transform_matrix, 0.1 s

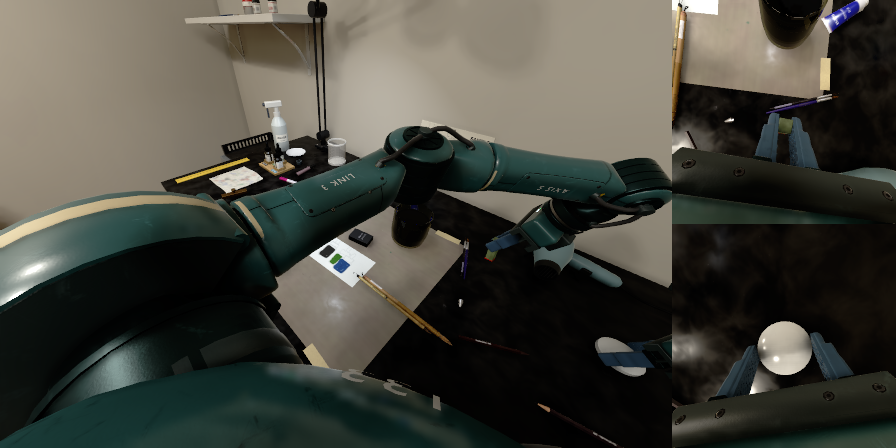R 574 -202 26, 15 26 -96, 87 -50 0, 64. L 571 59 123, 5 43 -90, 99 -11 0, 14. Base. Head 46 41. Camera 88 60 476, 52 54 -66, 72 -70 0
right matrix: 0.480 0.865 0.146 0.574 0.826 -0.502 0.257 -0.202 0.296 -0.002 -0.955 0.026; gripper: 0.064
left matrix: 0.099 0.994 0.052 0.571 0.895 -0.112 0.432 0.059 0.435 0.004 -0.901 0.123; gripper: 0.014
base: 0.000 0.000 0.000
head: 0.800 0.722

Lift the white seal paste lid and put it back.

right gripper: 0.078
left matrix: 0.099 0.994 0.052 0.571 0.895 -0.112 0.431 0.059 0.435 0.004 -0.901 0.123; gripper: 0.000
